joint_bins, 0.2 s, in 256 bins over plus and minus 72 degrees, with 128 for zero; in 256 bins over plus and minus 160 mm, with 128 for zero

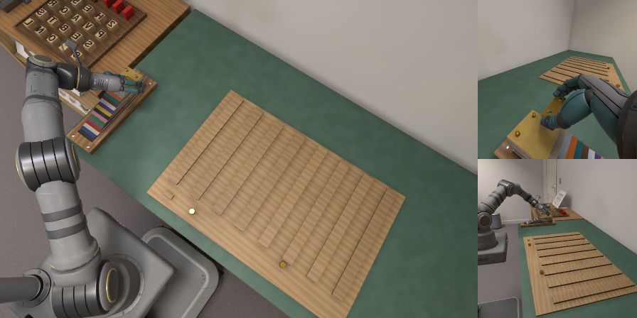R joints -43 50 20 68 110 -91 -9, 504 318 957, 67 0 -75, 12 -99 11, 49, tips 13 8 104, 18 66 105, 3 74 105. Torso joints 511. Base. Camera 255 -205 1702, 30 17 -94, 58 -81 4

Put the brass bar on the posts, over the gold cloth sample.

128 128 128 129 128 128 128 109 128 128 128 128 128 128 128 128 128 128 136 139 128
